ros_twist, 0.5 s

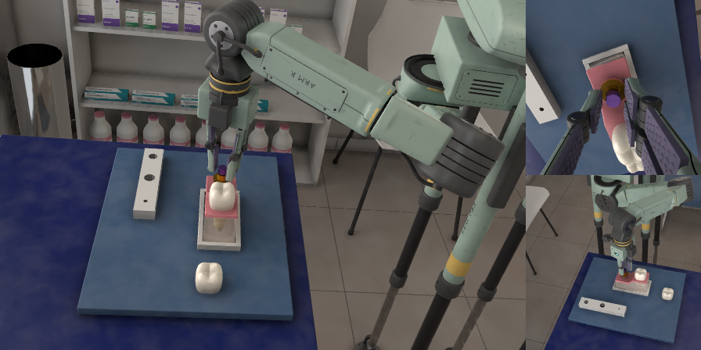R 593 217 122, 0 0 -100, -98 20 0, 23. Camera 524 1002 725, 0 -79 -62, -99 -9 11

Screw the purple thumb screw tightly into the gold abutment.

twist: {linear: {x: 0.000, y: 0.000, z: 0.000}, angular: {x: 0.00, y: 0.00, z: 2.07}}
gripper: {position: 0.023}
